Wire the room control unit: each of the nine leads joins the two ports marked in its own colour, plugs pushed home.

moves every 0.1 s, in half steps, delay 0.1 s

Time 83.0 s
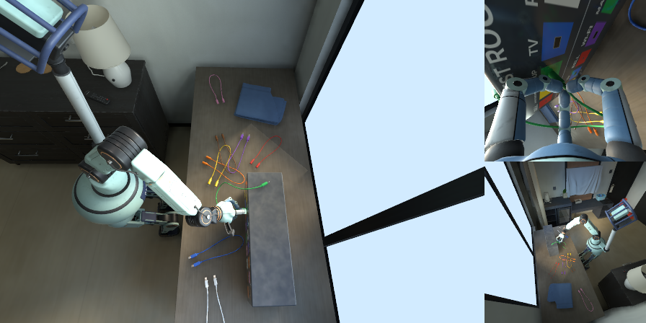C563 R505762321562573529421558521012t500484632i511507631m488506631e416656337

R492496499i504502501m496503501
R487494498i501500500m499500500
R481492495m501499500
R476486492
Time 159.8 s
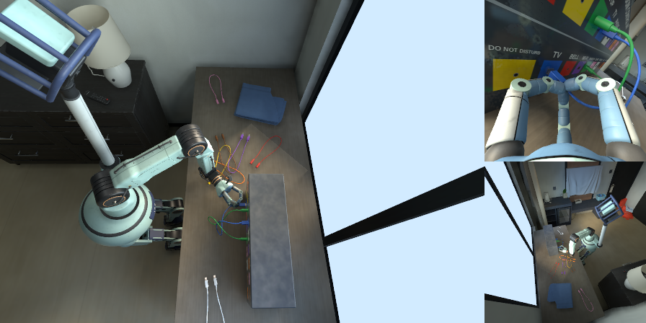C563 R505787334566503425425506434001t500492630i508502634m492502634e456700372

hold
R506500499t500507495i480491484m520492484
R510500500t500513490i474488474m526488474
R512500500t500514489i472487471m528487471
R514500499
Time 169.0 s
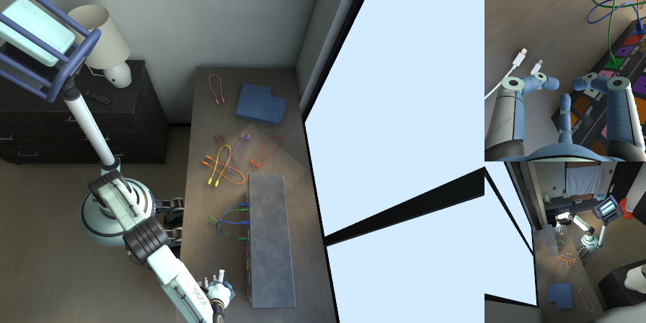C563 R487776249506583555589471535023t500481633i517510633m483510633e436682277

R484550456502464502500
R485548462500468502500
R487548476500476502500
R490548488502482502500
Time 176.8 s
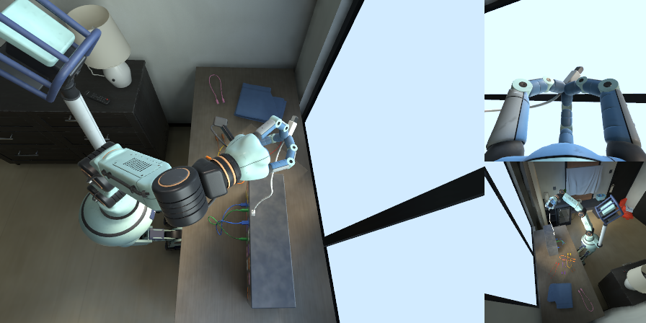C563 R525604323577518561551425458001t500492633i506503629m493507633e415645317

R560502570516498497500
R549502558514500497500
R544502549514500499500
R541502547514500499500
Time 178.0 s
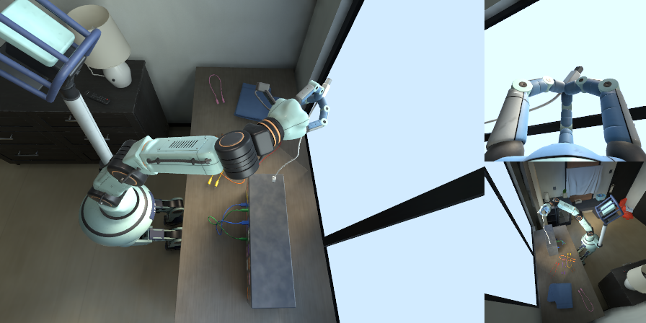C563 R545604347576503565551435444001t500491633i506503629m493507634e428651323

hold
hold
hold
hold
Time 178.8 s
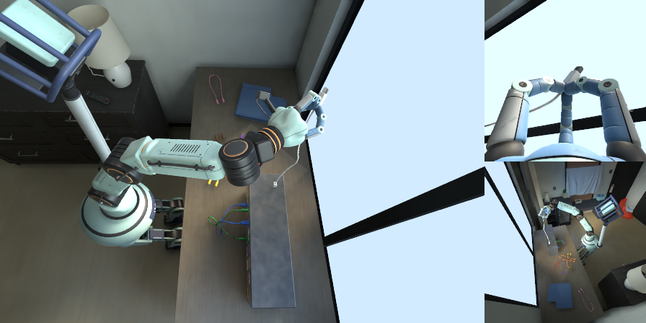C563 R544615346573507568559443443001t500491633i506503629m493507634e423648324

R459582455505488528500t500509494i494497496m511490490
R454580448505488528500t500510493i493496495m513490489
R451578444505488526500m513489488
R451574444505490526500t500511493
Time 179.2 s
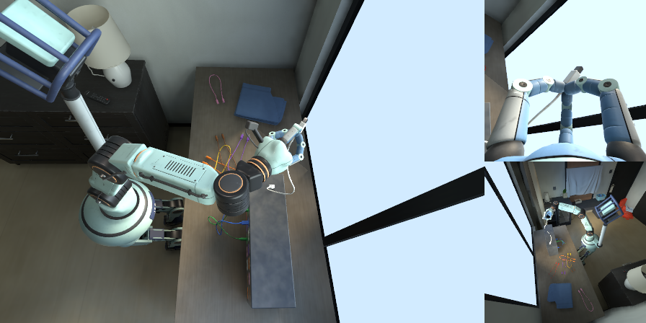C563 R536630337565516574572456446001t500492633i506503629m493507634e419646322

R449578444505490526500
R449578444507490525500
R451576446507490525500
R453578446507490527500
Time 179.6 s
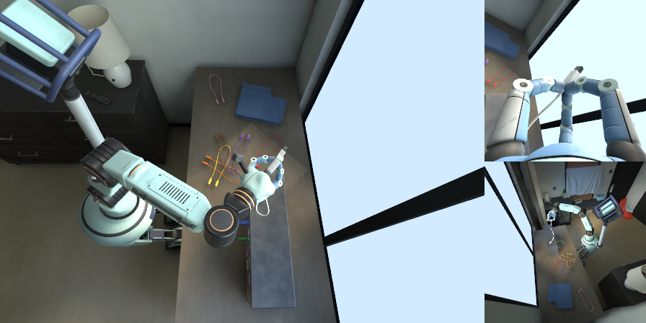C563 R523649324555524580583475450001t500492633i506503629m493507634e416645319

R456584451511494526500
R461592454517498527500
R464594462522502529500
R469594465524504528500
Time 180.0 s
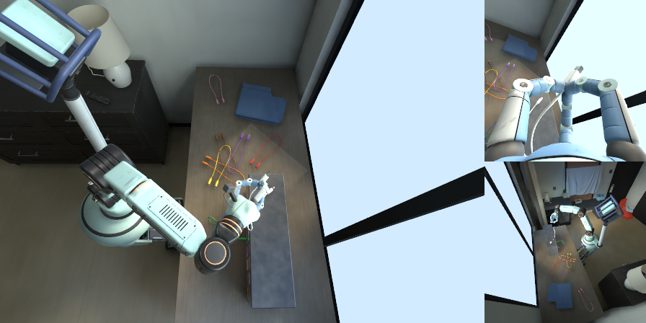C563 R515665315550524583586495450001t500492633i506503629m493507634e416645316

R467596465524506528500
R468594467523508526500
R466594470523508526500
R464596470524508528500
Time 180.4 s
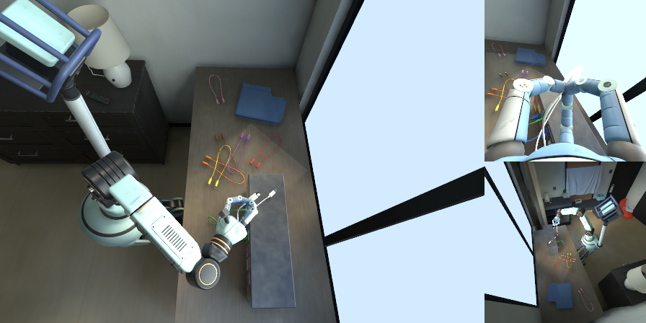C563 R507688307550517585581525447001t500492633i506503629m493508634e418647310

R466596470524508528500
R464598472523508526500
R464594472523508526500t500509493i494496495m512489489
R465594474523508526500t500510492i493496494m513489488
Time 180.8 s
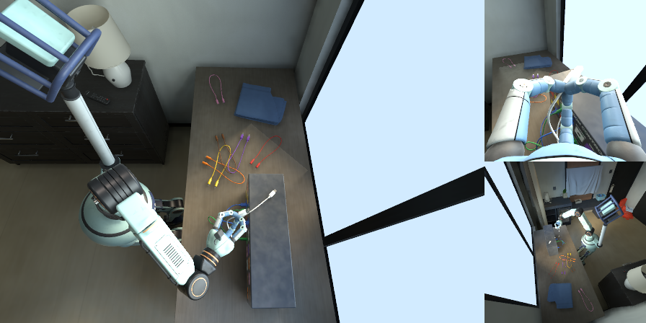C563 R500709300553512584570549449001t500492633i506503629m493508634e422652302

R465598474523508526500t500509493i494497495m512489489
R465596476523508526500t500508494i495497497m511490491
R467596478525510526500m510490491
R474596478523510524500
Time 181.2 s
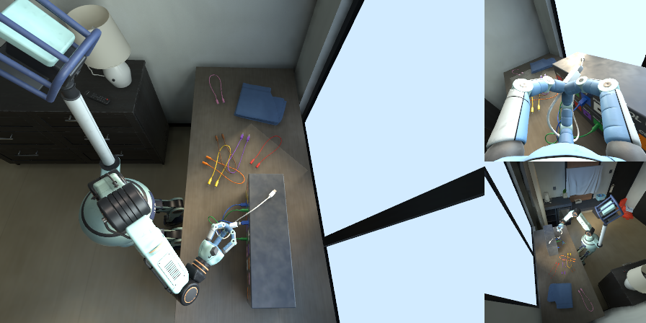C563 R494727295556507582557568455001t500492633i506503630m494507634e426658294

R482600481523510526500
R491600483525510526500
R504596489522510522500
R515586493520510519500
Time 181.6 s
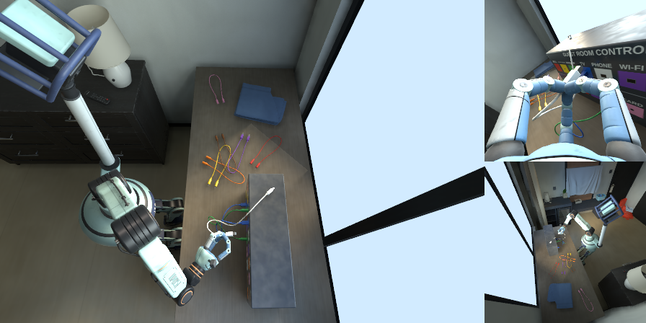C563 R491749291561503579540585466001t500492633i506503630m494507634e431671283

R524568500515508516500t500509494m511490490
R529552505510506512500t500508494m510490491
R530528507505502505500t500509494m511490490
R526510507502500502500t500508494m510490491
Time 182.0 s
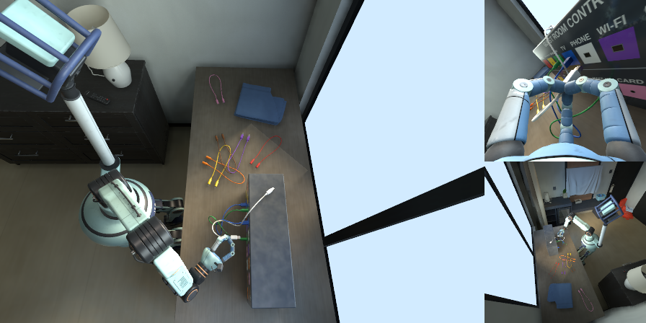C563 R496762291565501576530592473001t500492633i506503630m494507634e438683278

R515500505
hold
R500498500500502500500
hold
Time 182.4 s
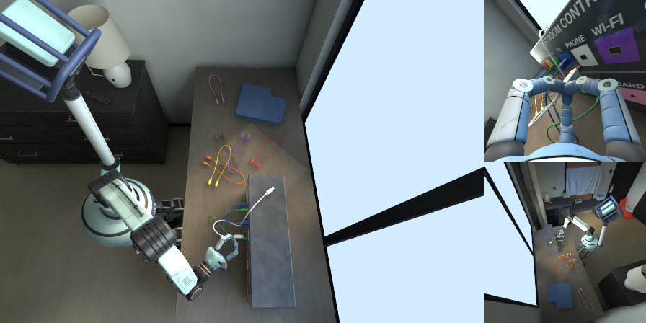C563 R499762292565501576530592474001t500492633i506503630m494507634e440685279

hold
hold
hold
hold
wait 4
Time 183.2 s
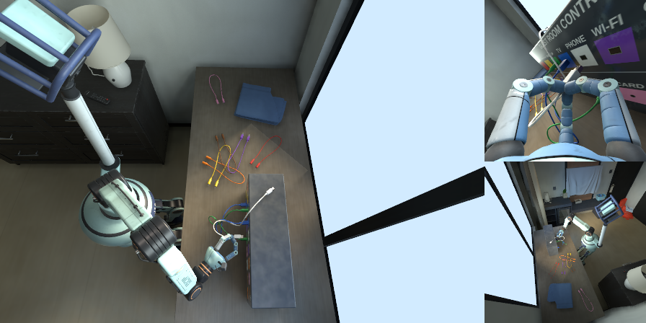C563 R499762292565501576530592474001t500492633i506503630m494507634e440685279

hold
hold
hold
hold
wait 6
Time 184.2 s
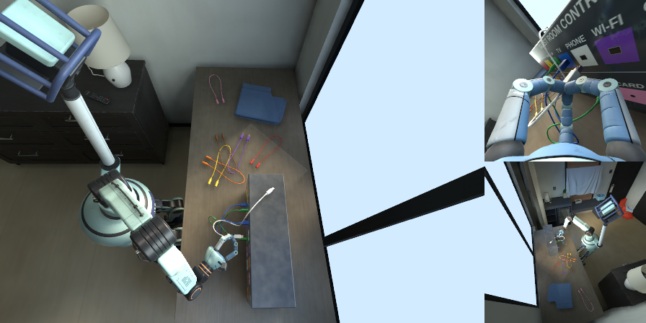C563 R499762292565501576530592474001t500492633i506503630m494507634e440685279

hold
hold
hold
hold
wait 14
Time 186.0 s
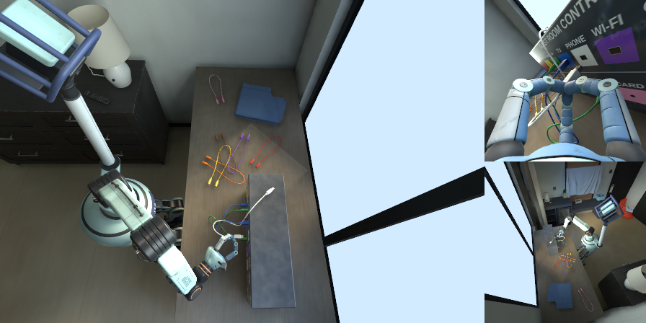C563 R499762292565501576530592474001t500492633i506503630m494507634e440685279

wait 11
R502500502
R507498503
R513496504500500502500
R517494505501502504500
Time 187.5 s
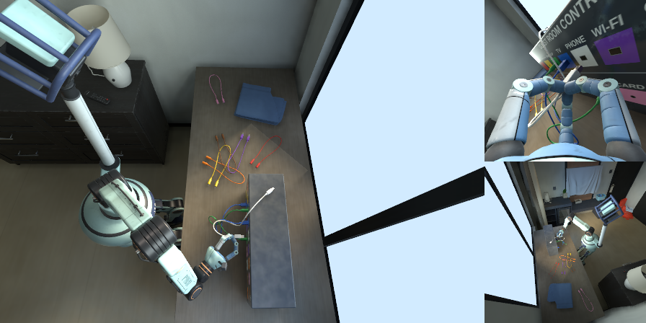C563 R500762292565501576530592474001t500492633i506503630m494507634e440685279

R517494505
R515496503500502502500
R512498500
R510500500
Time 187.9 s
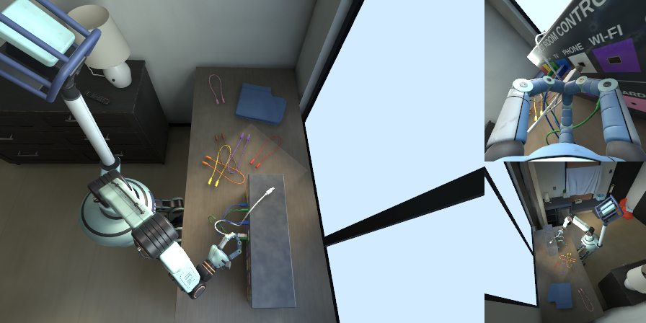C563 R504761293566502575527593474001t500492633i506503630m494507634e441684281

R510500500
R510500500
R508500501
R508500501t500509493i494497495m511490489
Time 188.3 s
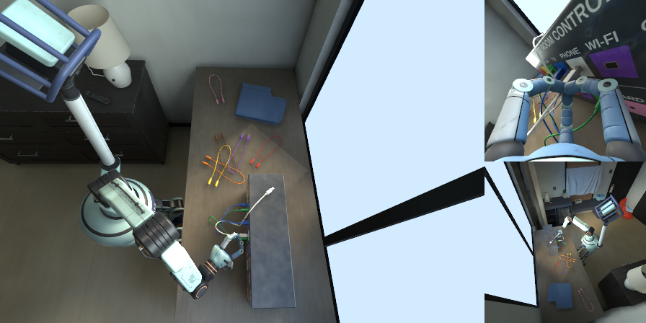C563 R505761293566502575527593474001t500492633i506503630m494507634e441684281

R510500500t500510492i493496494m513489488
Rt500511492i492496494m514488487
hold
hold
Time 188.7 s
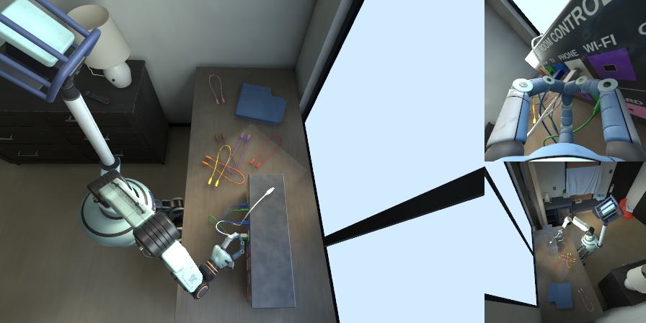C563 R506761293566502575527593474001t500492633i506503630m494507634e442685281

R508500501t500516488i486492488m520485480
R511500502t500520483i481490481m524482472
R514500501i481489481
R516502501
R518502501m525482471
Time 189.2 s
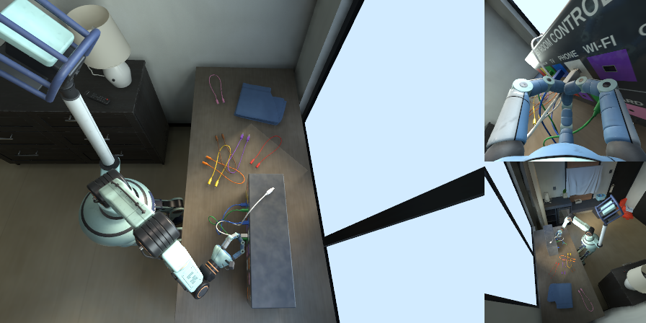C563 R506761293566502575527593474000t500492633i505503629m493507634e442685282

R520500500
R523500502
R519500503
hold
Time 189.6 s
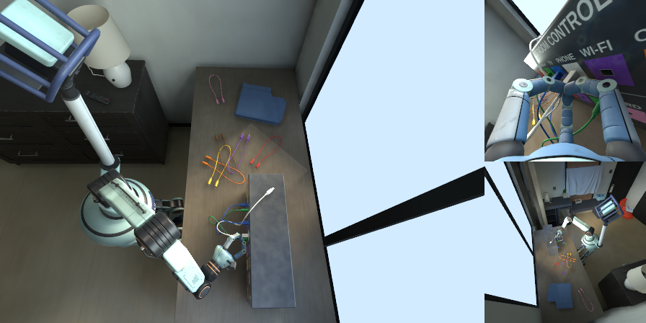C563 R508761293566502575527593474000t500492633i505503629m493508634e442685282

R516502501
R511502502
R504502501
R502502502
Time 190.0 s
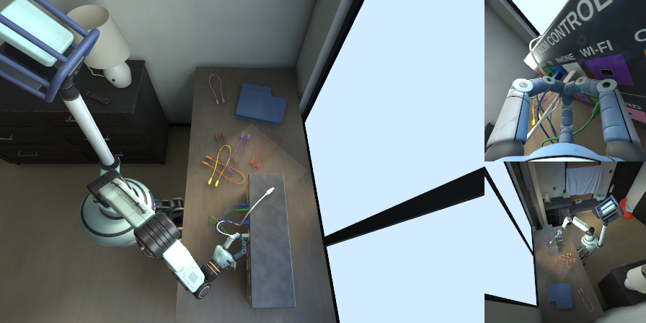C563 R508761293566502575527593474000t500492633i505503629m494508634e442685282

R500502502
hold
hold
R498500502t500518485i484490484m522484475
R496500501t500507492i494496493m511490486
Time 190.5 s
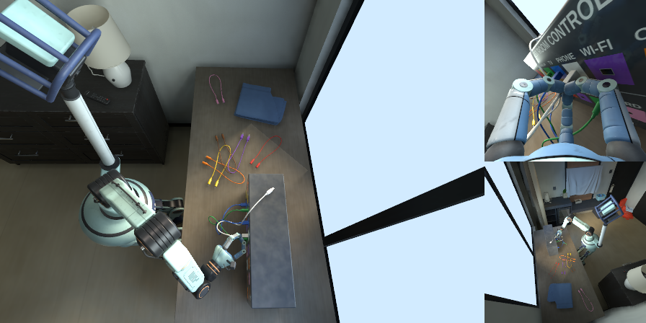C563 R508761293566502575527593474000t500492633i506503629m494508634e442685282

R494500501t500493499i506504501m496499496
Rt500488500i511506503m490503498
R494500499t500487501m488503499
R494500499t500492501m490503501
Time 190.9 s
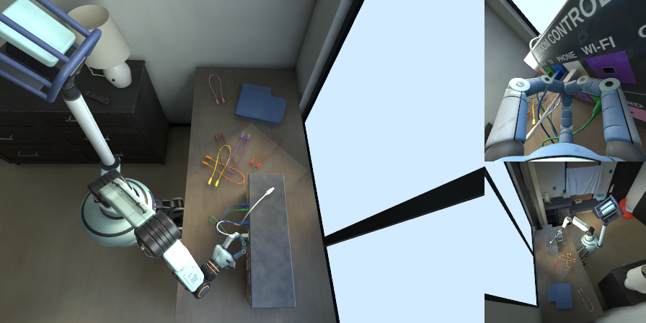C563 R507761293566502575527593474013t500484632i512507631m489508631e442685282

R491500498t500498500i503502501m496501501
R487500494t500501500
R482500489
R477498486
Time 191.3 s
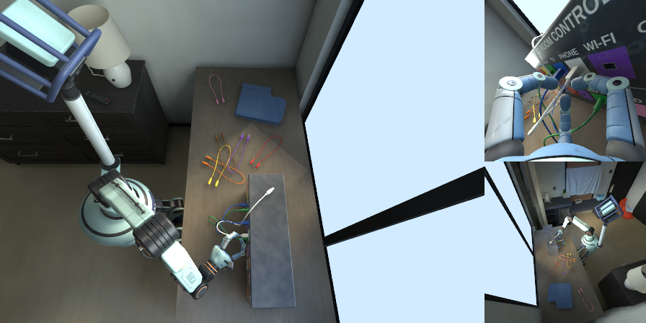C563 R504761292566502575527593474023t500480633i516509632m483510633e441684280

R465492476496498499500
R454480470491496498500
R454460474483492495500
R463444487474486493500
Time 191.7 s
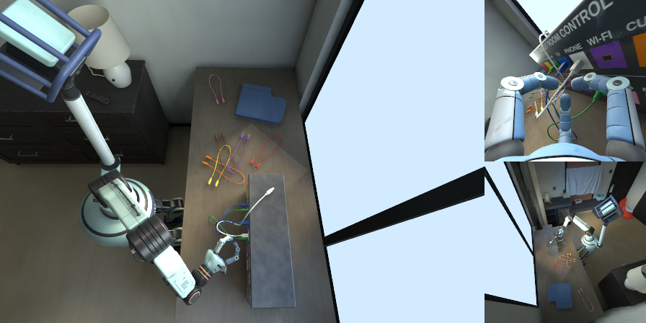C563 R496758287565505576529591470023t500480633i517509632m483510633e435679278

R473438499470484491500
R481440506468484490500
R492448512468484490500
R503456516468484490500
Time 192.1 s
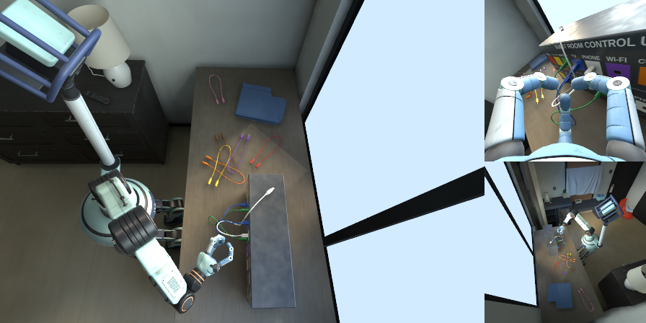C563 R490746287557519580539580454023t500480633i517509632m483510633e428666286

R512462522470484489500
R519468525470484489500
R525472526470484489500
R530472529469484487500
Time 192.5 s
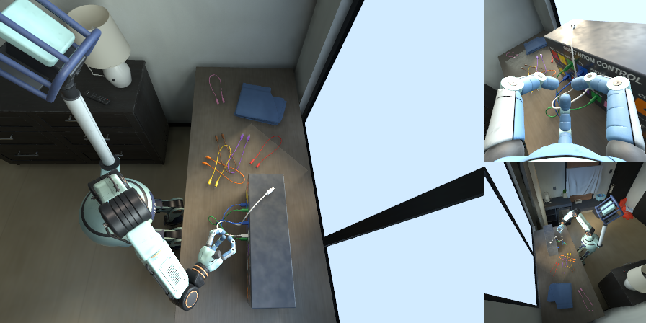C563 R493738292550533580551564442023t500480633i517509632m483510633e426658295

R532474531469484487500
R534476532469484487500
R536478532469484487500
R539478533469484487500
